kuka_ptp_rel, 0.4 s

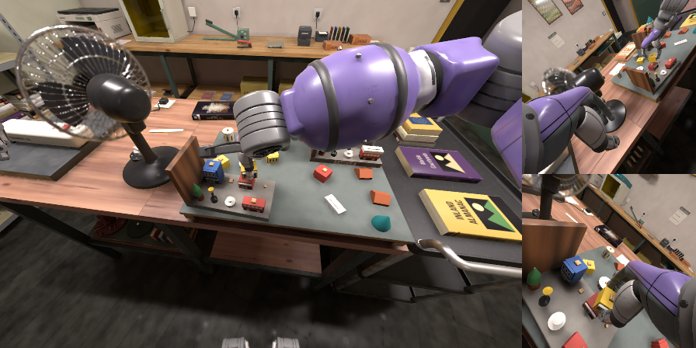R joints 121 22 -105 119 56 -76 95, 447 31 136, 0 0 -100, 98 18 0, 30, tips 15 24 124, 23 70 125, 7 70 125, -10 43 56. L joints 117 106 -70 112 112 -81 -20, 331 430 283, 0 0 -100, -87 49 0, 29, tips 15 -24 124, 24 -68 125, 6 -70 125, -10 -40 66. Torso joints 478. Base. Head 0 49. Camera 141 0 466, 66 0 -75, 0 -100 0

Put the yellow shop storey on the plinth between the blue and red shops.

R: PTP_REL {A1 -2.07, A2 -12.83, A3 0.46, A4 -12.45, A5 3.43, A6 -9.02, A7 13.02}
R: GRIP(15.5)
L: PTP_REL {A1 -0.16, A2 0.00, A3 -0.26, A4 0.09, A5 -0.11, A6 0.23, A7 0.00}
L: GRIP(29.4)
SET_torso({t1 1.2})
